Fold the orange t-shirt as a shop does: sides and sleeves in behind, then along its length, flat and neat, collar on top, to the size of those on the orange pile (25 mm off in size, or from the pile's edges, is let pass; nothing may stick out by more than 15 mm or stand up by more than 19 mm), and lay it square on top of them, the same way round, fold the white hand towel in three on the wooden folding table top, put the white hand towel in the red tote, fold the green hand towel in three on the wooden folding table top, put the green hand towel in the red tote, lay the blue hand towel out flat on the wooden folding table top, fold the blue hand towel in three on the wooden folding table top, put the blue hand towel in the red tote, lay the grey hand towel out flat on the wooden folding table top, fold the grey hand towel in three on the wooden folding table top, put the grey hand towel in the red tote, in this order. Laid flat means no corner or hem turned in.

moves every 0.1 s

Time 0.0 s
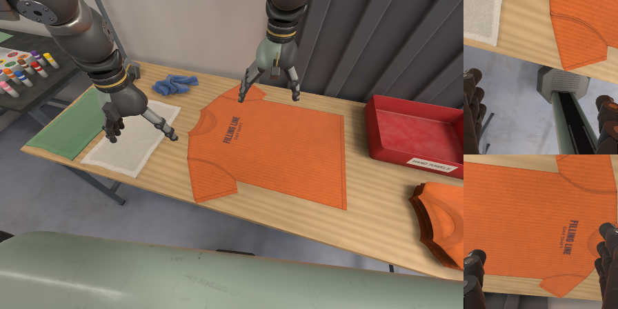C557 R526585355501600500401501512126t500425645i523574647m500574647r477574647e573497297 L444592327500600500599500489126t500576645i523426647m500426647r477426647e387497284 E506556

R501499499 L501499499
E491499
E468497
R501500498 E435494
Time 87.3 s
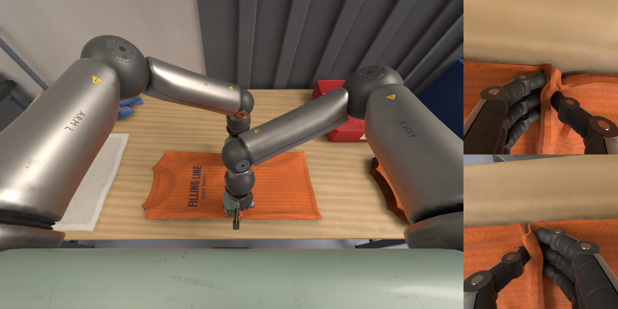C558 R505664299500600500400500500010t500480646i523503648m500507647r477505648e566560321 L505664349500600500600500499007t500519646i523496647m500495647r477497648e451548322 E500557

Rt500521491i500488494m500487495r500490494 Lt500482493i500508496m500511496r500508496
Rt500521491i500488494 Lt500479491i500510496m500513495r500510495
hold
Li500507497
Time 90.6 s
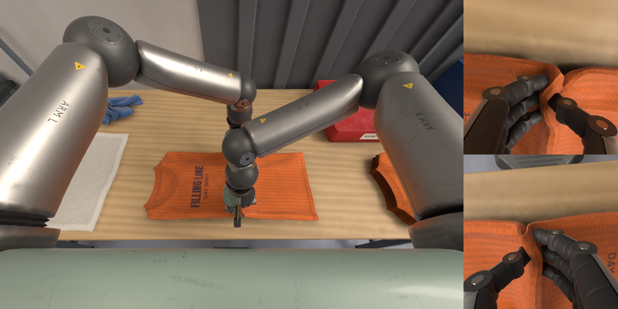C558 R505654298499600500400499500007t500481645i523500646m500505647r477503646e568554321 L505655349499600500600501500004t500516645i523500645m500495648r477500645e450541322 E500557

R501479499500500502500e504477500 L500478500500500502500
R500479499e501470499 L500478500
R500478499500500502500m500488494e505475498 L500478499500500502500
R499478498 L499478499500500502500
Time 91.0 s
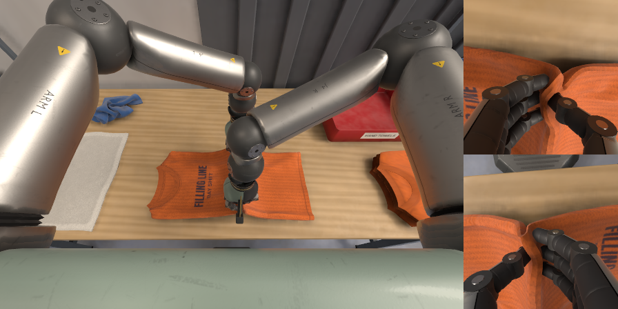C558 R506643298496600500400496500007t500481645i523500646m500505647r477503646e570543321 L505643349496600500600504500004t500516645i523500645m500494648r477500645e450535321 E500557

R499478499500500502500 L500477500500500502500
R500480499 L500480498500500502500
R500479499500500501500 L500479500500500502500
R500478499500500502500 L500479499
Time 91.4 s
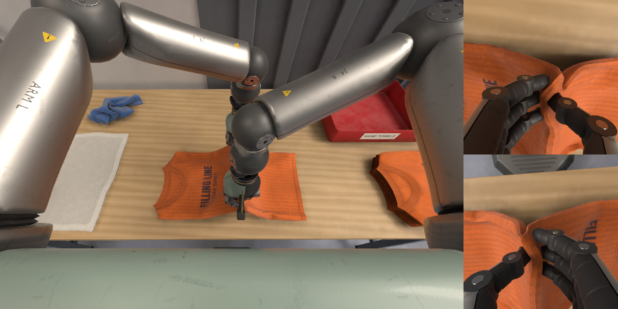C558 R505635298494600500400494500007t500481645i523500646m500505647r477503646e573537320 L505635349494600500600506500004t500516645i523500645m500494648r477500645e450529320 E500557

R500478499 L500478499500500502500
R500478499500500502500 L500478499500500502500
R500478498 L500478500500500502500
R500479498500500502500e507485494 L500479499500500502500
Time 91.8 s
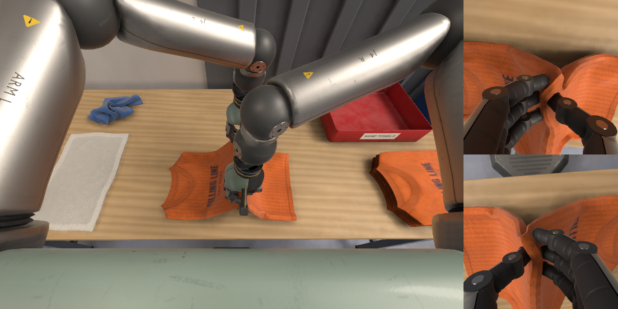C558 R505625298491600500400491500007t500481645i523500646m500505647r477503646e577531318 L506625349491600500600509500004t500516645i523500645m500494648r477500645e451523318 E500557

R499479499 L499478499500500502500
R499478499500500502500 L499478499500500502500
R500479498 L499479500
R500478499500500502500 L500478500500500502500
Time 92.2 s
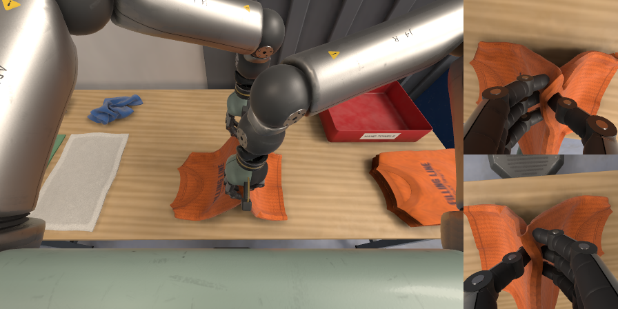C558 R506616298489599500401489500007t500482645i523500646m500506647r477503646e580525316 L505616350489599500599511500004t500516645i523500645m500494648r477500645e453518316 E500557

R499478499 L500478499
R499479498500500502500 L500478499500500502500e509483491
R499479499 L499479499e511480489
R500483499500500501500 L499482499500500501500
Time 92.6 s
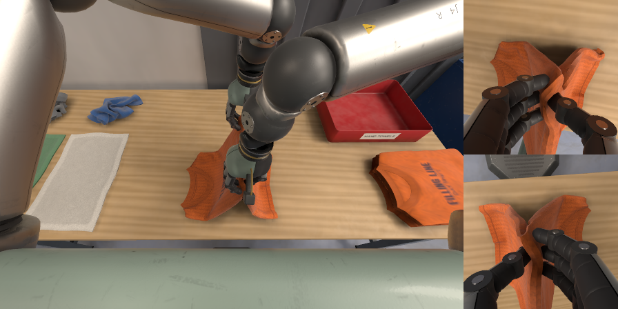C558 R505607298486599500401486500007t500482645i523500646m500506647r477503646e584520313 L505607350486599500599514500004t500516645i523500645m500494648r477500645e455510312 E500557

R500488499 L499488498500500501500
R499493499 L499494499
hold
L499499500
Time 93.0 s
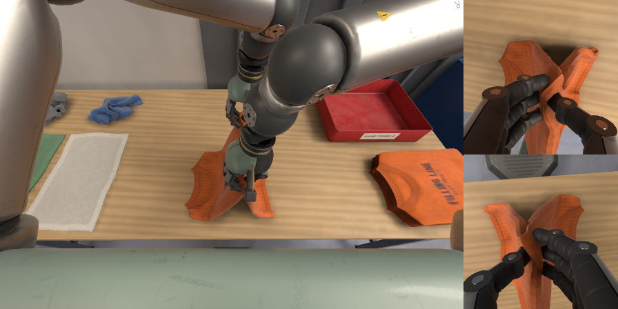C558 R505605298486599500401486500007t500482645i523500646m500506647r477503646e585518312 L505605349485599500599515499004t500516645i523500645m500494648r477500645e456508311 E500557

hold
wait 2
R499500498
R499500497
hold
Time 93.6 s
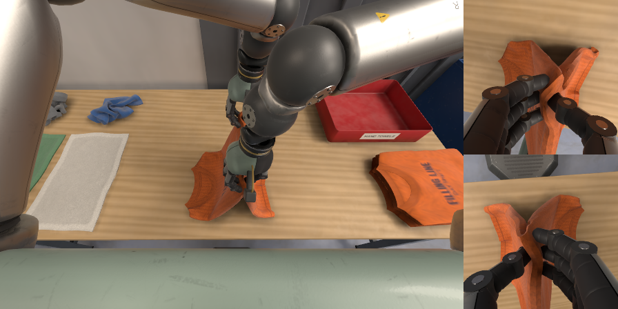C558 R505605298486599500401486500007t500482645i523500646m500506647r477503646e585518312 L505605350485599500599515499004t500516645i523500645m500494648r477500645e456508311 E500557

hold
hold
hold
R499499499
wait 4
R499498498 L499498498
R499494498e502495499 L499494498e502496500
R499488498e502489499 L499488499e503490500
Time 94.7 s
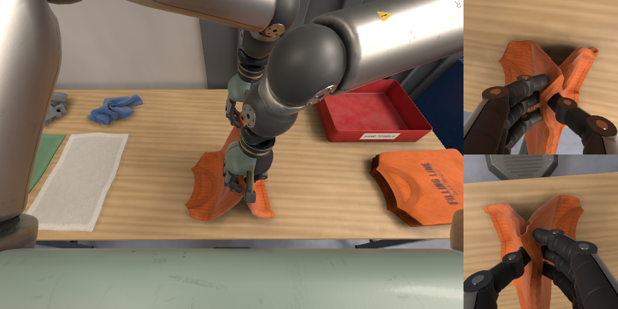C558 R505605298486599500401486500007t500482645i523500646m500506647r477503646e585518311 L505605349485599500599515499004t500516645i523500645m500494648r477500645e456508310 E500557

R499483499e503484500 L499482499e503485500
R499478499e503481499 L499477499e502482500
R499477499e503480499 L499476499e502481500
R499479498e502482500 L499479499e502482501
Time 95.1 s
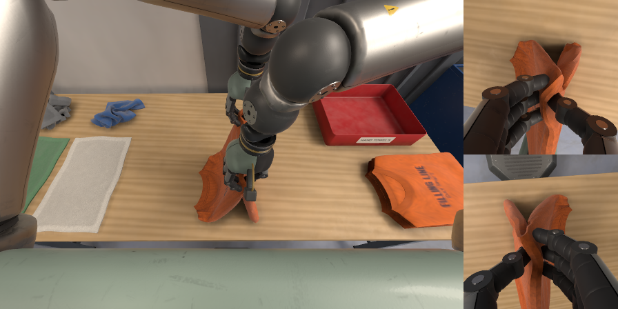C558 R505603298486599500401486500007t500482645i523500646m500506647r477503646e585517311 L505603349485599500599515499004t500516645i523500645m500494648r477500645e456507310 E500557

R499480498e502482500 L500480499e502483501
R499481499e502483500 L500482499e502484501
R499482499e502484500 L499482499e502484501
R499482498e502484500 L499482499e502484501
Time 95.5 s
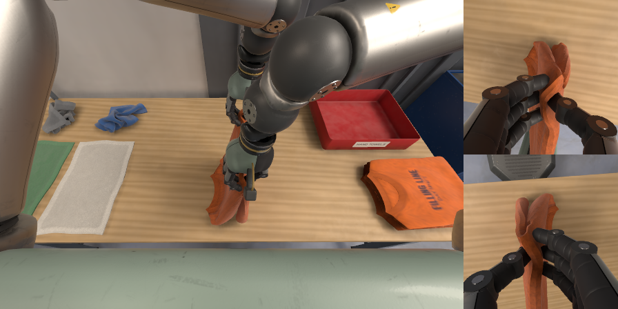C558 R505603298486599500401486500007t500482645i523500646m500506647r477503646e585516311 L506603349485599500599515499004t500516645i523500645m500494648r477500645e456507310 E500557

R500482498500500500500e502484500 L499482498e502484501
R499482498e502484501 L499482498e502484501
R499483498e501484501 L499482499e502484501
R499482498e501483500 L499481499e502484501
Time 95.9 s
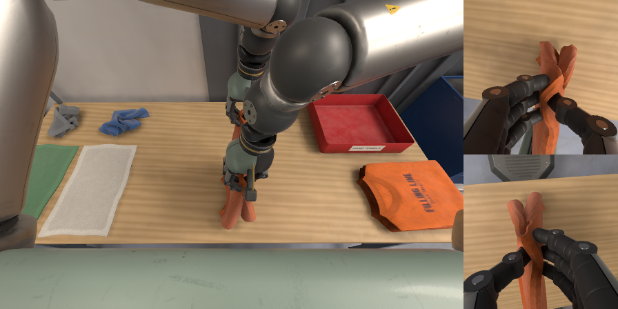C558 R505603298485599500401485500007t500482645i523500646m500506647r477503646e586517311 L505603349485599500599515499004t500516645i523500645m500494648r477500645e456507310 E500557

R499482499e501483500 L499481499e502484501
R499482499e501484501 L499482499e502484501
R499480498e501482500 L499480499e502483501
R499480498e501482500 L499481498e502483501
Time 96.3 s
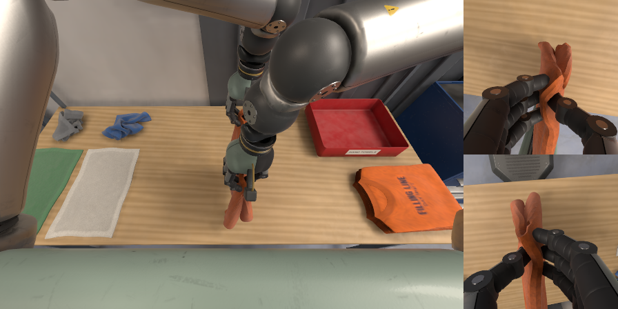C558 R505603298485599500401485500007t500482645i523500646m500506647r477503646e586517311 L505603349485599500599515499004t500516645i523500645m500494648r477500645e456507310 E500557

R499481498e501483500 L499481498e502483501
R499484498e501485501 L499483499e502485502
R499489499e500488502 L499489499e502488503
L499496499
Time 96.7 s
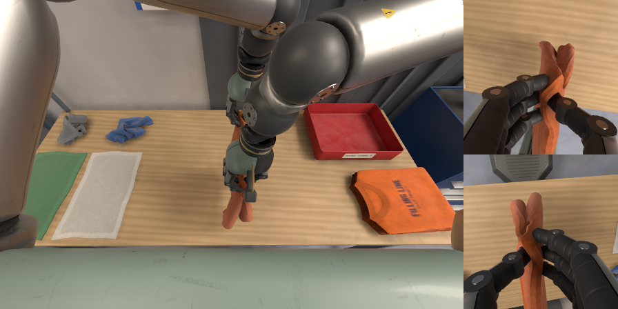C558 R505604298485599500401485500007t500482645i523500646m500506647r477503646e585517311 L505604349485599500599515499004t500516645i523500645m500494648r477500645e456507310 E500557

hold
hold
hold
hold
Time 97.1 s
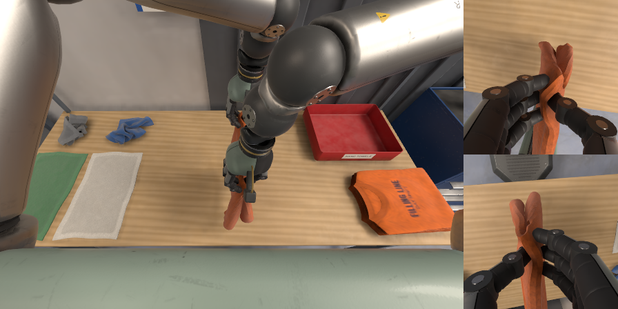C558 R505605298486599500401486500007t500482645i523500646m500506647r477503646e585518311 L505605349485599500599515499004t500516645i523500645m500494648r477500645e456508310 E500557

hold
hold
hold
hold
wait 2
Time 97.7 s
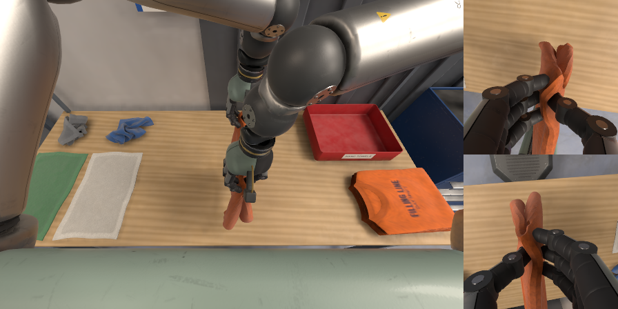C558 R505605298486599500401486500007t500482645i523500646m500506647r477503646e585518311 L505605349485599500599515499004t500516645i523500645m500494648r477500645e456508310 E500557

hold
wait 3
B500499500
B499494500
B498487501
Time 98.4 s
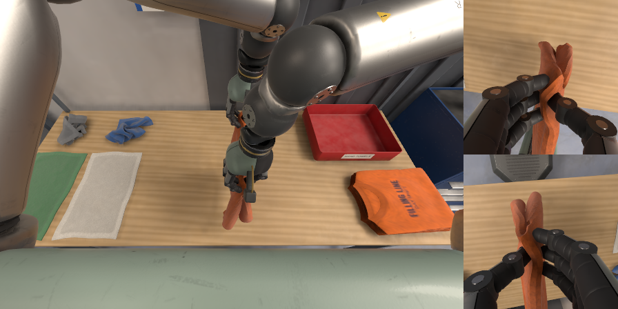C558 R506605298486599500401486500007t500482645i523500646m500506647r477503646e586518311 L506605349486599500599514499004t500516645i523500645m500494648r477500645e457508310 E500557

B498479501
B497471500
R505499498 B496463500
B496457501
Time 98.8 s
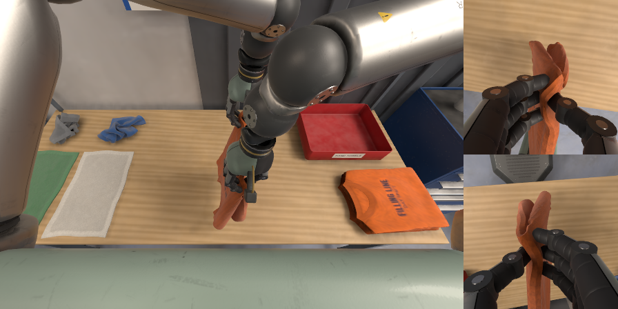C558 R506605298486599500401486500007t500482645i523500646m500506647r477503646e584518311 L506605349486599500599514499004t500516645i523500645m500494648r477500645e455508310 E500557

B495451501
B494447501
B494442501
B494440501
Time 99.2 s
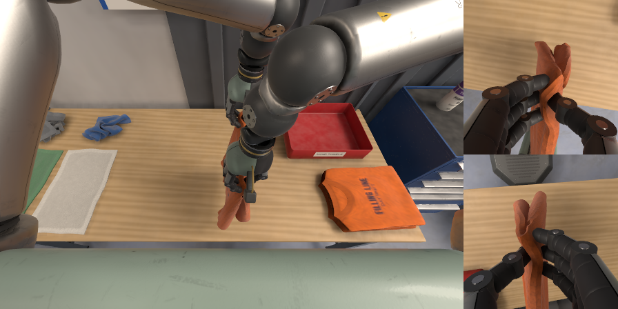C558 R505605298486599500401486500007t500482645i523500646m500506647r477503646e586518311 L506605349486599500599514499004t500516645i523500645m500494648r477500645e457508310 E500557

B493437501
B493436501
B493436501
B494436501
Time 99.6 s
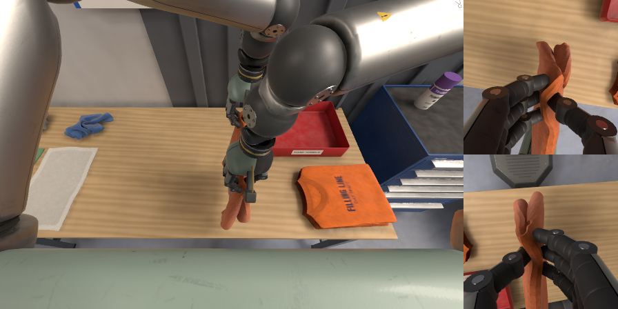C558 R505605298485599500401485500007t500482645i523500646m500506647r477503646e585518311 L505605349485599500599515499004t500516645i523500645m500494648r477500645e456508310 E500557

B494437501
B494440501
B494444501
B494449501
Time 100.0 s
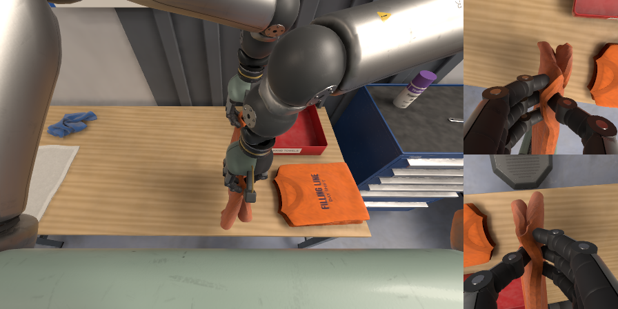C558 R505605298485599500401485500007t500482645i523500646m500506647r477503646e581518312 L505605349485599500599515499004t500516645i523500645m500494648r477500645e453508311 E500557

B495454501
B496460501
B497467500
B497473500
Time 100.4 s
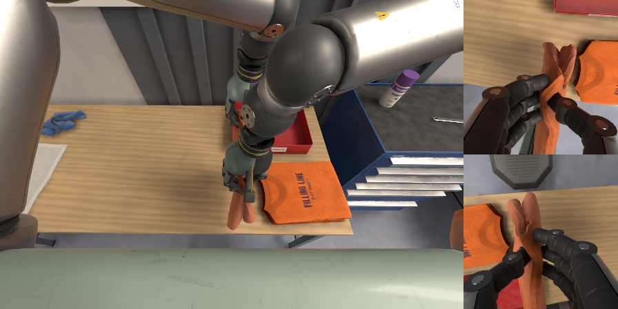C558 R505605298485599500401485500007t500482645i523500646m500506647r477503646e584518312 L505605350485599500599515499004t500516645i523500645m500494648r477500645e455508311 E500557

B498481500
B499489501
hold
hold
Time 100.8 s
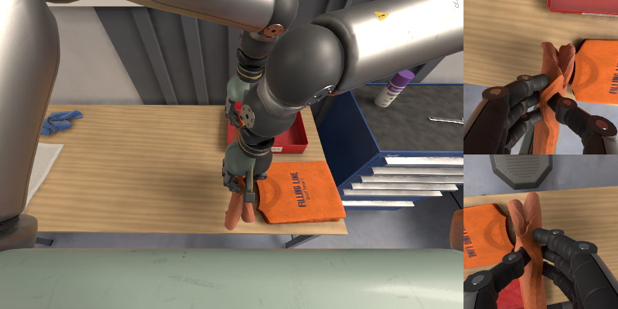C558 R504605298485599500401485500007t500482645i523500646m500506647r477503646e584518312 L505605350485599500599515499004t500516645i523500645m500494648r477500645e455508311 E500557

hold
hold
hold
hold
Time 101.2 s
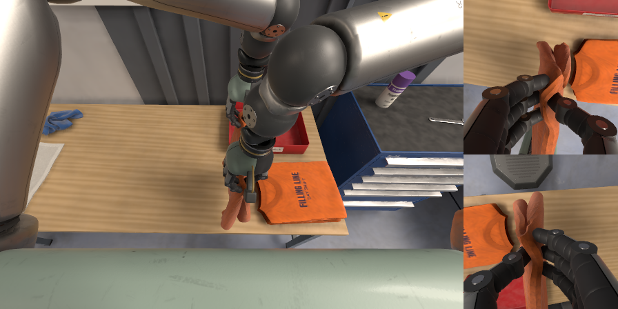C558 R505605298486599500401486500007t500482645i523500646m500506647r477503646e586518311 L506605349486599500599514499004t500516645i523500645m500494648r477500645e457508310 E500557

hold
hold
hold
hold
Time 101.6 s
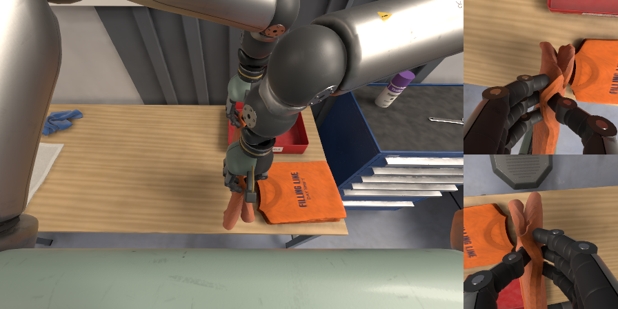C558 R505605298485599500401485500007t500482645i523500646m500506647r477503646e585518311 L505605349485599500599515499004t500516645i523500645m500494648r477500645e456508310 E500557

hold
hold
hold
hold
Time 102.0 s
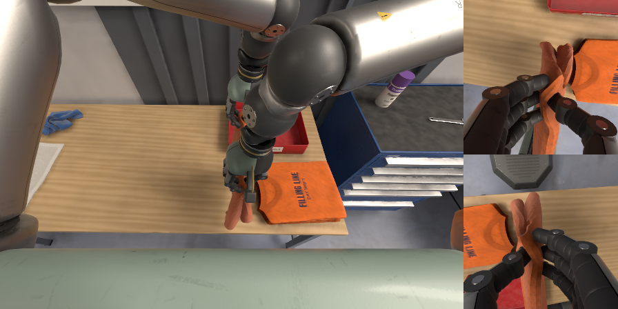C558 R505605298486599500401486500007t500482645i523500646m500506647r477503646e585518311 L505605349485599500599515499004t500516645i523500645m500494648r477500645e456508310 E500557

hold
hold
hold
hold
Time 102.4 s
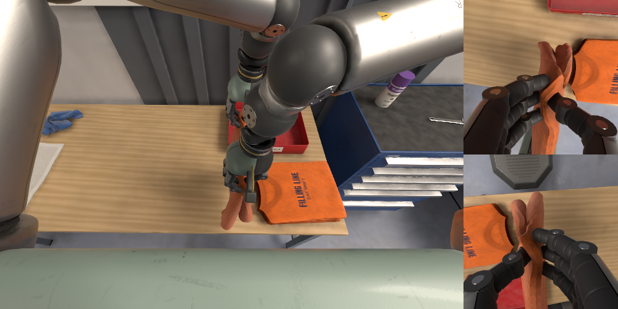C558 R505605298486599500401486500007t500482645i523500646m500506647r477503646e585518311 L505605349485599500599515499004t500516645i523500645m500494648r477500645e456508310 E500557

hold
hold
hold
hold
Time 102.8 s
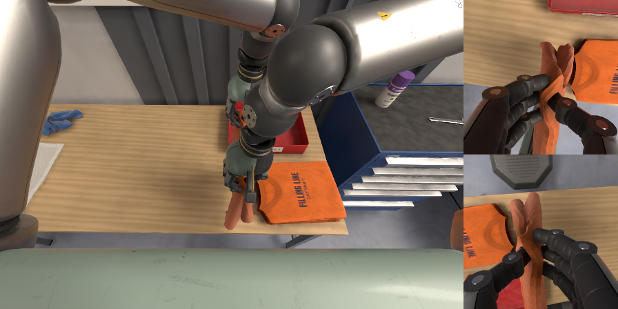C558 R505605298486599500401486500007t500482645i523500646m500506647r477503646e585518311 L505605349485599500599515499004t500516645i523500645m500494648r477500645e456508310 E500557

hold
hold
hold
hold
